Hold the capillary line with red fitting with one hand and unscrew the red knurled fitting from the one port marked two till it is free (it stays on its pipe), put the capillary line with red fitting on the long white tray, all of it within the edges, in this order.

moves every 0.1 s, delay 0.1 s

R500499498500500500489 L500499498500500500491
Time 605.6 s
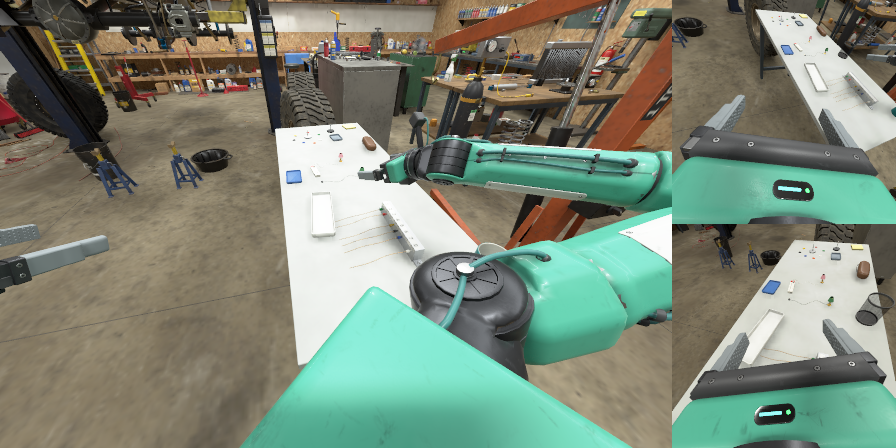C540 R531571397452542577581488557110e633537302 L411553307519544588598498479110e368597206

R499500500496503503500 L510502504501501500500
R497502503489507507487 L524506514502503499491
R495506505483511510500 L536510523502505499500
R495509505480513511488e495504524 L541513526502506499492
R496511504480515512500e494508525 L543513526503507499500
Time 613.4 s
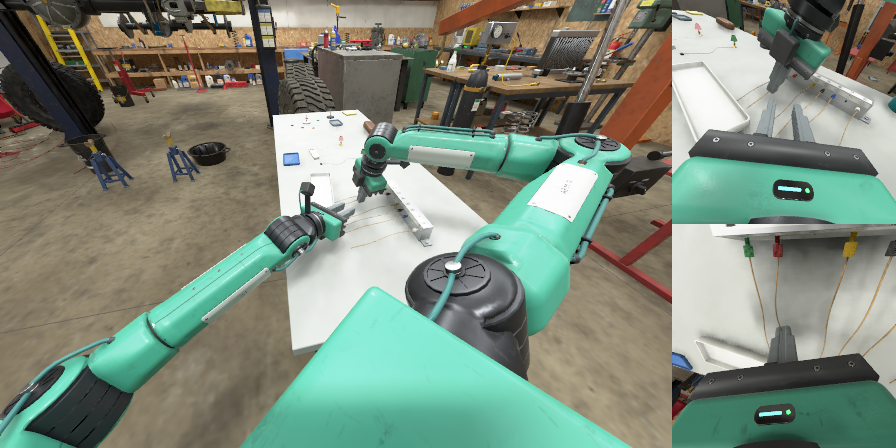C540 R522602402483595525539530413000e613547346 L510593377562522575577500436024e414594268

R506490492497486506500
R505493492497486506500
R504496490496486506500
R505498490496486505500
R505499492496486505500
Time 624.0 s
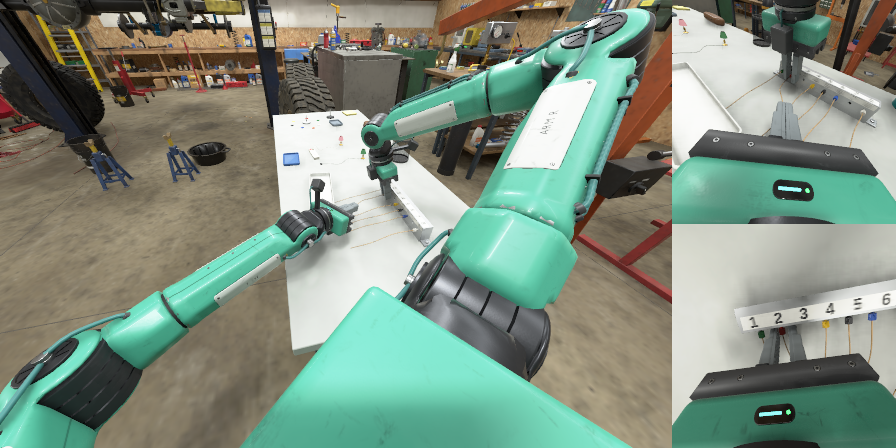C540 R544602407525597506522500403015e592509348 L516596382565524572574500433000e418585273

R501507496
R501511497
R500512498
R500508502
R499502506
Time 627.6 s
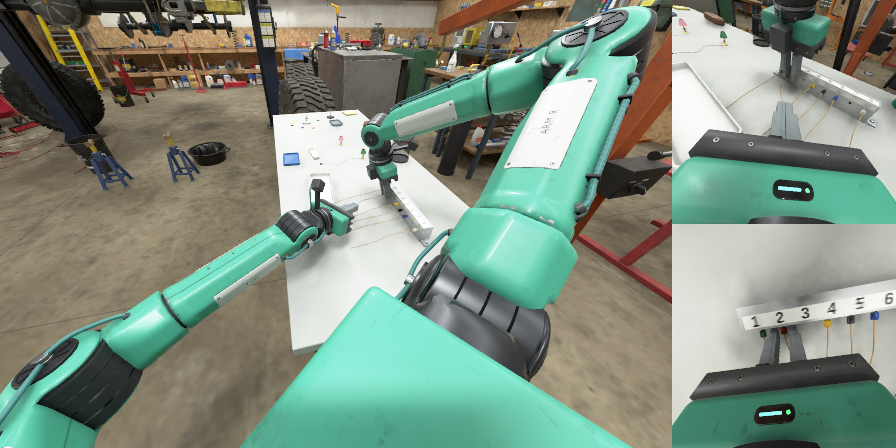C540 R544603408523596514522509403014e594506344 L516596382565524572574500433000e418585272

R500498500522500505500
R500499500522500505500
R500499500521500505500
R500498500521500505500
R499498500520499505486
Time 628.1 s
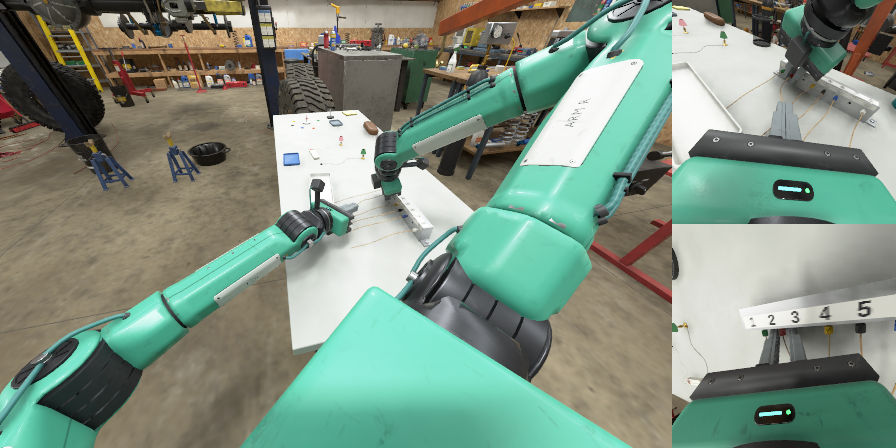C540 R544603409515585551520548415014e597501337 L516596382565524572574500433000e418585273

R499498499513499504500
hold
hold
R500499497498500499500
R500500497492500498500
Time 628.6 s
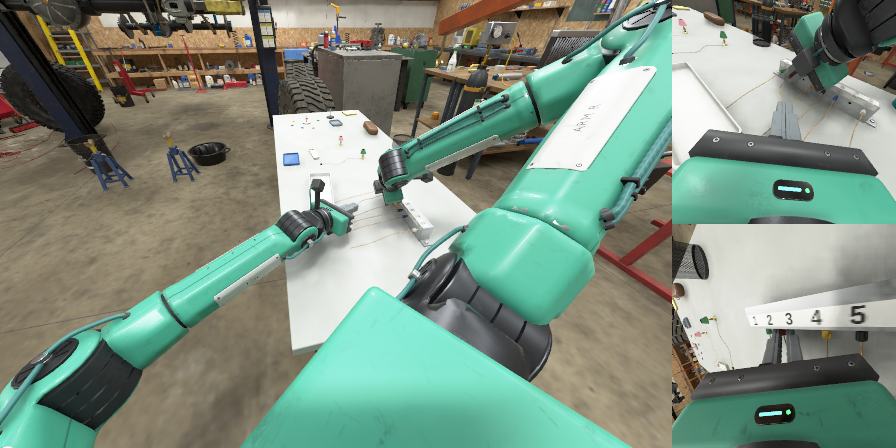C540 R544602409511576564518562423008e600503336 L516596382565524572574500433000e418585273

R501500497485501496500
R501500497481501495500
R501500497481500495500
R501500497482499495500
R501499497482499495500
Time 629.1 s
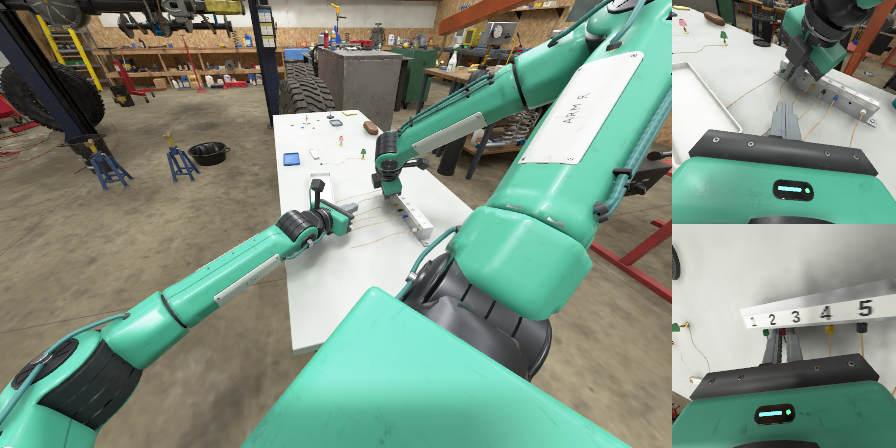C540 R544602409517589542520539410008e593499338 L516596382565524572574500433000e419585273

R500499497481500496500
R500499497481500496500
R501499497482500496500
R501499497482500496500
R501498498482500496500
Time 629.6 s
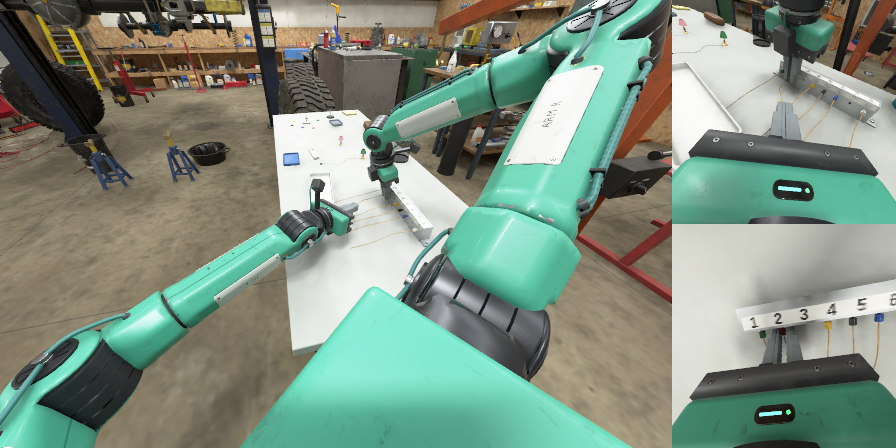C540 R544603408524597509522504403008e590504346 L516596382565524572574500433000e418585272

R501498498482499495500
R501498498482499495500
R501498498482500496500
R501498499482500496500
R501498499484500496510
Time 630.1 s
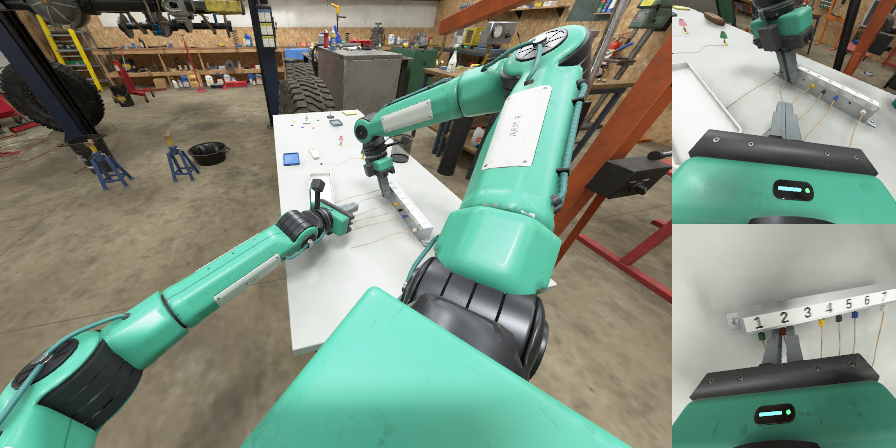C540 R544603407532591476521468408008e583513357 L516596382565524572574500433000e418585272

R501498499490500498506
R501499499498500500500
R501499499509500502500e506493493
R500499500518499504500
R499498499522499505500
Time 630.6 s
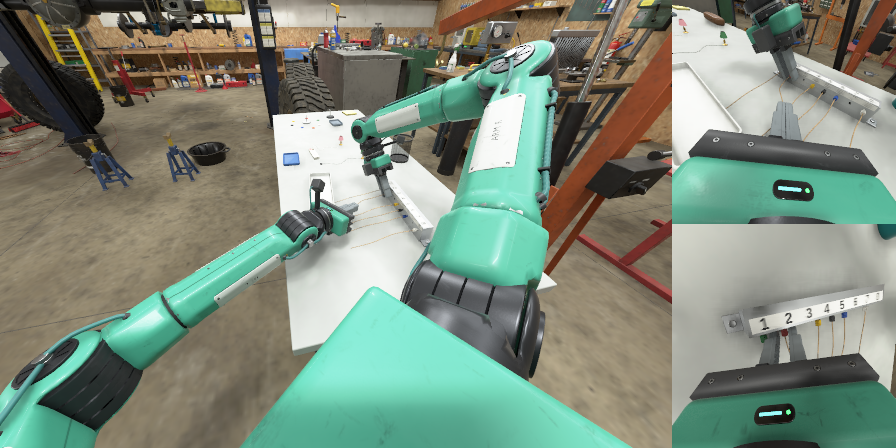C540 R544603407534589469521461410014e582514358 L516596382565524572574500433000e418585272

R499498499522500505500
R499498500521500505500
R499497500519500505500
R499497499512500503500
hold
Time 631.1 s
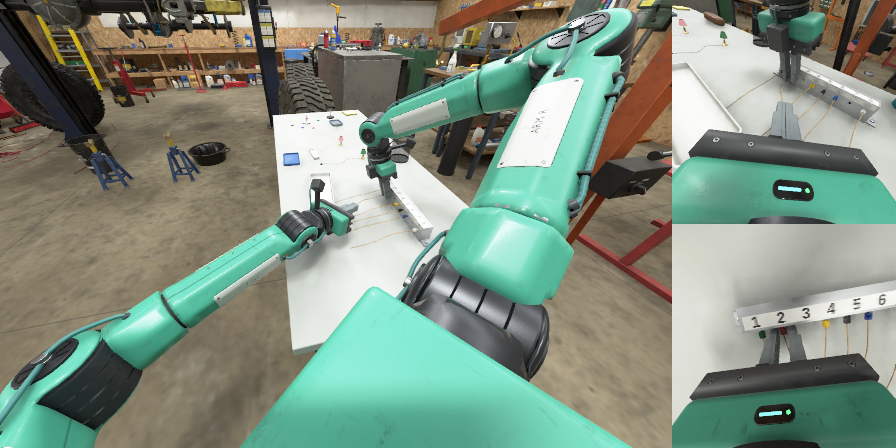C540 R544602408525597504523498403014e591507348 L516596382565524572574500433000e418585273

R500500499501500500500
hold
hold
hold
R501498496e498498500
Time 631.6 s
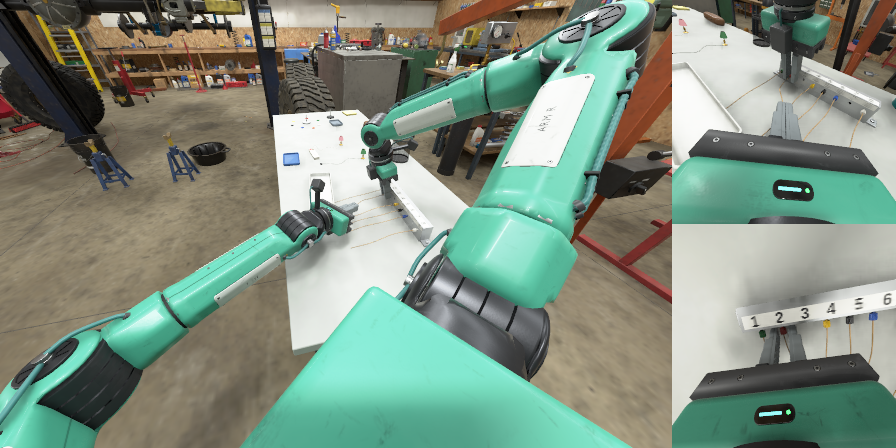C540 R544602408525597506523500403014e591507348 L516596382565524572574500433000e418585273

R501499494
R501503494
R501508496
R501511496
R501511497
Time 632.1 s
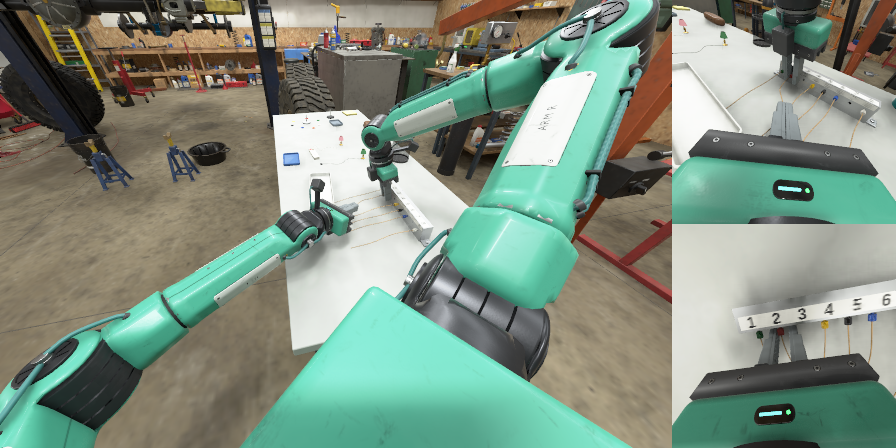C540 R544604407525597507523501403015e590507348 L516596382565524572574500433000e418585273

R500507502
R498502507
R498495506
R499490502
R500486501
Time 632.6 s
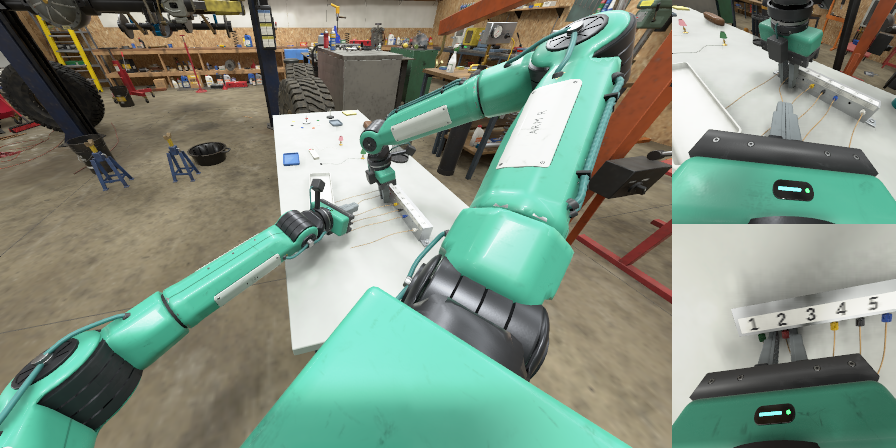C540 R543606409525597505523499403016e590509350 L516596382565524572574500433000e418585273

R500487500
R501490496
R502495491
R502502491e499497499
R501507495
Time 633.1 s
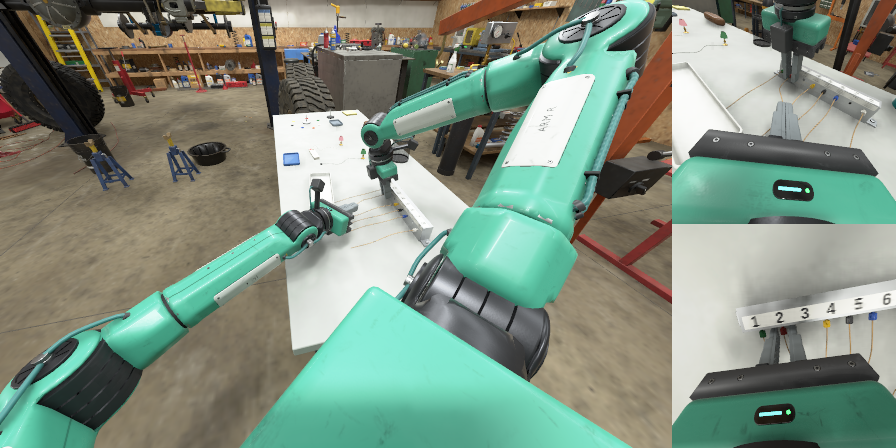C540 R544602407525597506523500403015e591506347 L516596382565524572574500433000e418585273

R501511496
R501512497
R500507502
R499502507
R498495506
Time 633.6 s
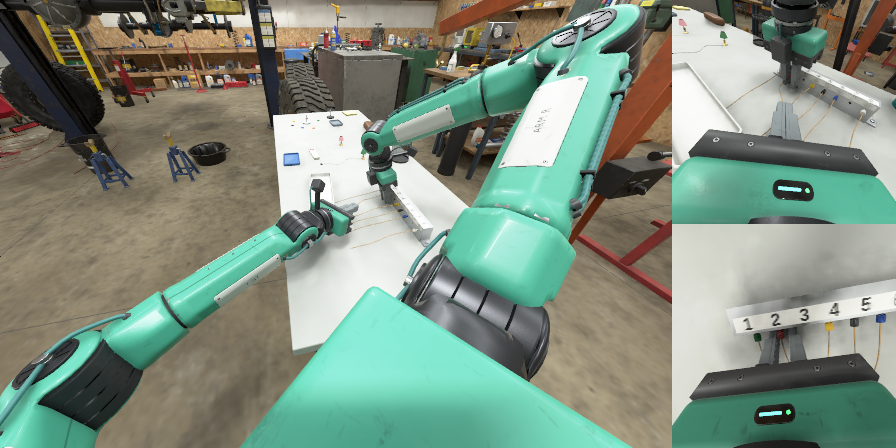C540 R544607408525597506523500403014e590509350 L516596382565524572574500433000e418585273

R499490502
R499487501
R500486501
R500490499
R501494496
